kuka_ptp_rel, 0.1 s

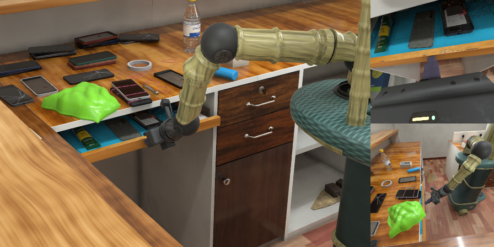R joints -69 78 -27 99 45 -30 19, 545 366 5, 81 7 -58, 9 -100 0, 0. Torso joints 614. Camera -933 1242 869, 75 -51 -42, -56 -83 1

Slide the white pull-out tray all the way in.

PTP_REL {A1 -0.54, A2 -0.51, A3 0.20, A4 1.16, A5 0.08, A6 -0.55, A7 0.24}
GRIP(0.4)
